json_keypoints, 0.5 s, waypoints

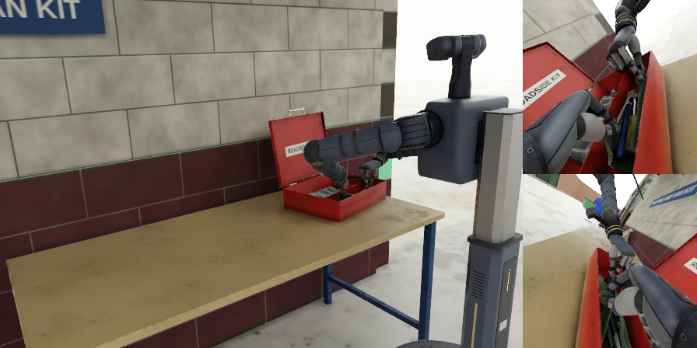R 557 -119 107, -11 38 -92, 8 92 38, 0, tips 15 41 125, 22 55 126, 7 45 63, -10 43 56, -22 42 51. L 586 7 92, 28 -30 -91, -61 67 -41, 0, tips 15 -38 125, 16 -52 126, 7 -45 63, -11 -43 56, -22 -42 51. Base. Camera -775 1375 697, 80 -54 -25, -56 -82 -4
{"right": {"points": [570.1, -164.7, 217.1, 556.5, -127.8, 103.2, 558.1, -109.4, 110.8], "thumb": [14.7, 41.2, 124.7], "index": [22.2, 55.2, 126.3], "middle": [6.5, 44.8, 63.0], "ring": [-10.1, 42.6, 55.7], "little": [-21.9, 41.9, 50.9]}, "left": {"points": [551.3, 43.1, 201.3, 579.4, 13.8, 88.0, 591.6, 0.3, 96.2], "thumb": [15.1, -38.5, 125.5], "index": [16.4, -52.5, 125.9], "middle": [6.7, -45.1, 62.7], "ring": [-10.5, -42.6, 55.8], "little": [-22.0, -41.6, 50.8]}, "base": [0.0, 0.0, 0.000]}

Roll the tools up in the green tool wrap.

{"right": {"points": [569.8, -164.9, 217.4, 556.2, -128.2, 103.5, 557.8, -109.3, 111.2], "thumb": [16.6, 60.1, 117.3], "index": [19.6, 36.3, 118.5], "middle": [6.5, 44.9, 63.0], "ring": [-10.1, 42.7, 55.4], "little": [-21.5, 41.7, 51.2]}, "left": {"points": [543.4, 41.3, 210.0, 570.1, 12.0, 96.3, 582.5, -2.0, 104.6], "thumb": [16.9, -60.2, 117.5], "index": [20.2, -32.4, 118.3], "middle": [6.7, -44.8, 63.2], "ring": [-10.8, -42.8, 55.5], "little": [-21.5, -41.4, 50.9]}}
